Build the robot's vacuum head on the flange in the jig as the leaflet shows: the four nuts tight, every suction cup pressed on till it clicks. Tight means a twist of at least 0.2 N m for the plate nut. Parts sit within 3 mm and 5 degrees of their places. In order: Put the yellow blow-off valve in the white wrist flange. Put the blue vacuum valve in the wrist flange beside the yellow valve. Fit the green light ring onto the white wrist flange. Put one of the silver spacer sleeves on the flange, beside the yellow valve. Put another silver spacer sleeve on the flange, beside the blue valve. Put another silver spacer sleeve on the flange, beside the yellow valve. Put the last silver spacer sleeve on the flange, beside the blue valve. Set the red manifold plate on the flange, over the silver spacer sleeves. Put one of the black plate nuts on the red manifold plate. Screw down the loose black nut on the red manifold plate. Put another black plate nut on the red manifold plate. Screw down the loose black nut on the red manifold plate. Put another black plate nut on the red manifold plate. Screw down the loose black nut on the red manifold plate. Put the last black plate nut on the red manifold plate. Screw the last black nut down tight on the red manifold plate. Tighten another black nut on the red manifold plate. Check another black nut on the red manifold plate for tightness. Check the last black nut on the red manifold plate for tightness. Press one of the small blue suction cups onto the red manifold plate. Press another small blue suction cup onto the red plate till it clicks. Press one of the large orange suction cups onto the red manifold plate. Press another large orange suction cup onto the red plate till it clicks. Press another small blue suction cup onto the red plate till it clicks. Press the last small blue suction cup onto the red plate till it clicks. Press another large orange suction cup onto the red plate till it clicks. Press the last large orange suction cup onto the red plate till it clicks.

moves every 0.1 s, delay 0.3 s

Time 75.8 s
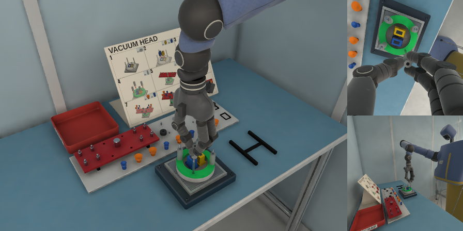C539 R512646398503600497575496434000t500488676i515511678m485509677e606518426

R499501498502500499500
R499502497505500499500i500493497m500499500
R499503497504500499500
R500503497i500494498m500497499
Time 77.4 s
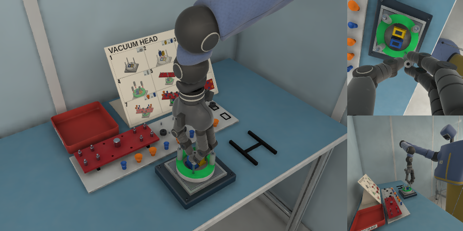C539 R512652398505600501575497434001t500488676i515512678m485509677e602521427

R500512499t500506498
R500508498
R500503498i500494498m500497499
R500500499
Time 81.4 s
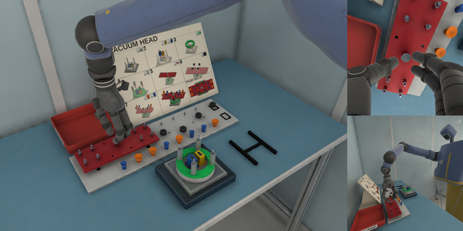C539 R452669436503600497576496435025t500475676i515523678m485523678e550541419

R500512499
R500515499
R499514499t500504500i500495500m500496500
R500510499t500505500i500494500
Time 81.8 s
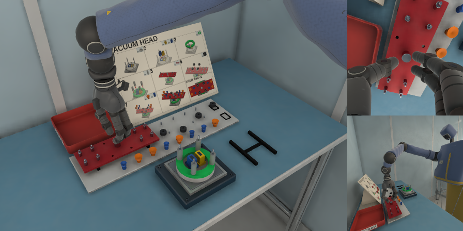C539 R452670436502600498576497435025t500475676i515523678m485523678e550542420

R500505499t500505500i500494500m500495500
Rt500505500i500494500m500495500
Rt500505500i500500499m500495500
Rt500505500m500500501
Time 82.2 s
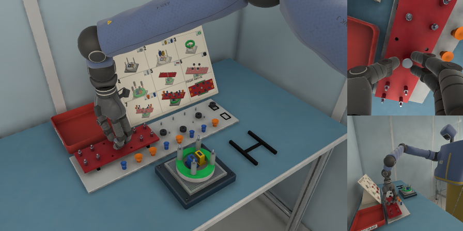C539 R452676437502600498576497435019t500479676i515519678m485521678e549546420

Rt500504498i500494498m500497499
Rt500511495i500486496m500490496
R500499498t500515493i500483495m500486494
Rt500515493
Rt500516493
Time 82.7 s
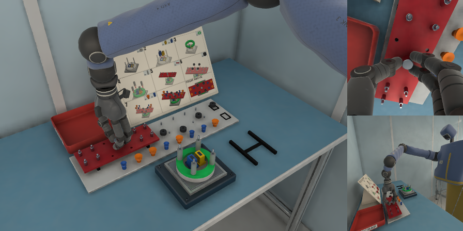C539 R452676437502600498576497435012t500484677i515518678m485518679e549546420

R499497499t500518492i500484494m500487495
R500489498t500520490i500482493m500485494
R503477497t500522489i500480492m500483493
R512463494m500484493e514476500
R522455489e523470502
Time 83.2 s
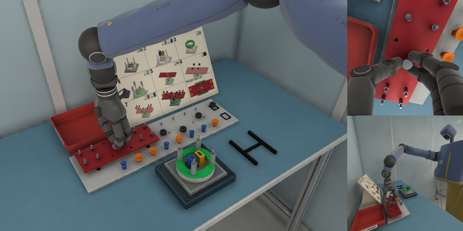C539 R452676437502600498575497434008t500484676i515515678m485515677e549546420

R533456484e534470505
R542462481e541473507
R547469479e544477507
R549474477e545481507
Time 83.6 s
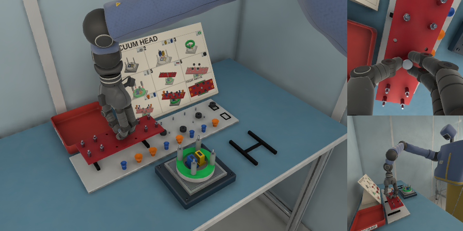C539 R458661434502600499576498435008t500484676i515515678m485514677e557536421

R551478476e546485506
R552481476e547487505
R553485475e547490504
R553488476e546492503
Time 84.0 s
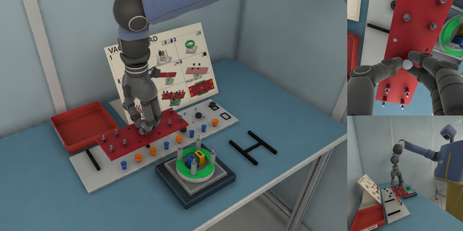C539 R479650425501600499576499435008t500484676i515515678m485514677e577525424

R551494477e543497503
R546498479e538499502
R532504484
R518507490
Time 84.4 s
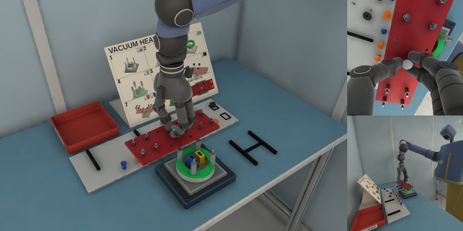C539 R502645415501600499576499435008t500484676i515515678m485514677e599519426

R508506495
R503502497
hold
hold
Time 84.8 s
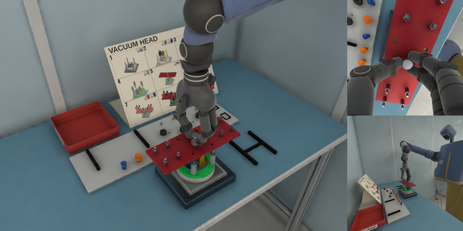C539 R514647410501600499576498435008t500484676i515515678m485514677e611520427

hold
hold
R500497498500500499500
R499499499500502498500
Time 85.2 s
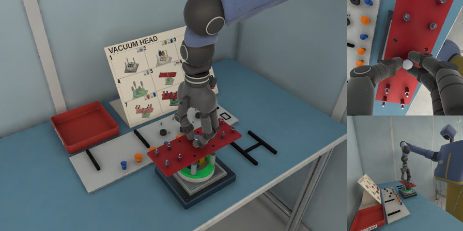C539 R515648410502600498576497435008t500484676i515515678m485514677e612520428

R499500499499504497500
R499501499499503497500
R499502499
R499502499
R500502499
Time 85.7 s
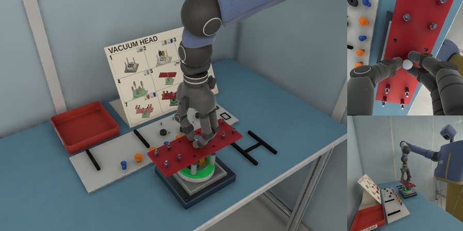C539 R515649410504600497574495432008t500484676i515515678m485514677e610521428

R500502499
R500502498
R499502498
R499502498
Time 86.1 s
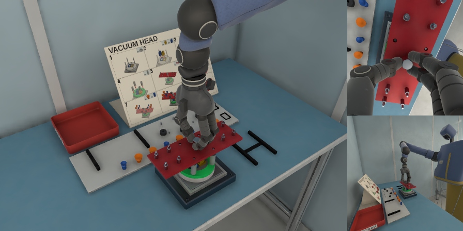C539 R515651410506600497573494432008t500484676i515515678m485514677e608522428

R499503499
R500502499
R500500499
R500497499
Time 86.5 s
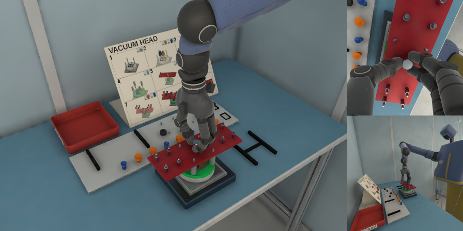C539 R515653410506600497573494432008t500484676i515515678m485514677e608523429

hold
hold
R499497498
hold
hold
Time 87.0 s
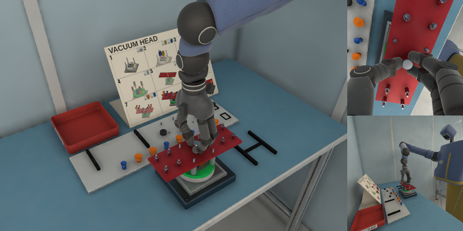C539 R515654410506600497573494432008t500484676i515515678m485514677e608524429

R500499498t500515493i500487494m500490496
Rt500504499i500497499m500498499
R500498499t500499500i500501500m500501500
Rt500498500i500502500m500502500
Rt500497500i500503500m500503500
Rt500495500i500506500m500505500
Rt500494500i500507499m500506500
Rt500496500i500504499m500505500
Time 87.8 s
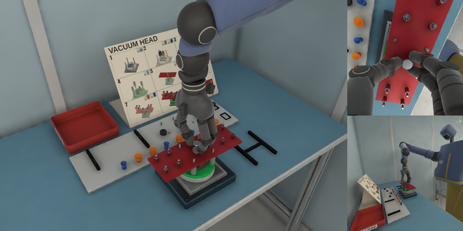C539 R515654410506600497573494432013t500482676i515517679m485517678e608524429

Rm500502500
hold
Ri500499500
hold
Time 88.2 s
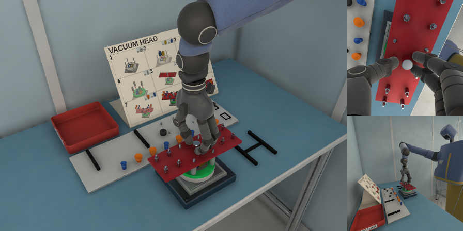C539 R515654410506600497573494432024t500476676i515523678m485523678e608524429

hold
R499489499
R498480501500502500500
R494477509501507500500
R489481519501513500500
R483493530501519500500e493505502
R479506537501523500500e487513505
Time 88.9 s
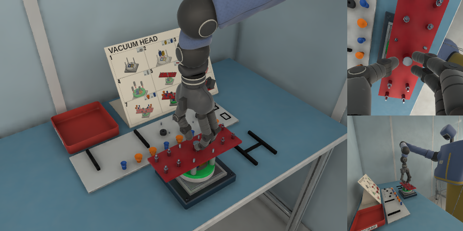C539 R514649411505600497571494430024t500476676i515522678m485523678e609522428

R478516539501524500500e485521508
R479522537502523501500e484525509
R480525536502523501500e484526509
R481527535502523501500e483527508
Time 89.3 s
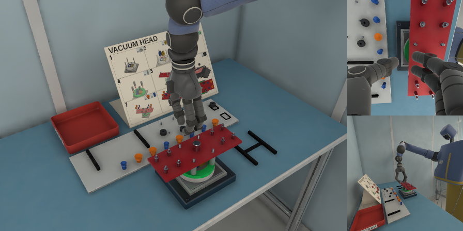C539 R507648425504600496548494412024t500476676i515522678m485523678e606523429

R481530534503522501500
R481531533503521501500
R483531531502519502500
R485530526502516502500
